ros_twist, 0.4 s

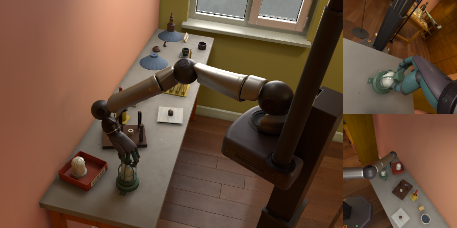R 474 281 138, 0 1 -100, -99 -12 0, 41, tips 16 19 124, 23 75 125, 6 74 125, -10 41 65, -21 38 59. Base. Camera -238 965 1134, 48 -64 -61, -76 -64 7

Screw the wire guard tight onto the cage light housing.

twist: {linear: {x: -0.001, y: 0.001, z: 0.000}, angular: {x: 0.01, y: 0.00, z: 2.10}}
gripper: {position: 0.041}
thumb: {thumb_x: 0.000, thumb_y: 0.000, thumb_z: 0.000}
index: {index_x: 0.000, index_y: 0.000, index_z: 0.000}
middle: {middle_x: 0.000, middle_y: 0.000, middle_z: 0.000}
ring: {ring_x: 0.000, ring_y: -0.002, ring_z: 0.001}
little: {little_x: 0.000, little_y: 0.000, little_z: 0.000}
cmd_vel: {linear: {x: 0.000, y: 0.000}, angular: {z: 0.000}}
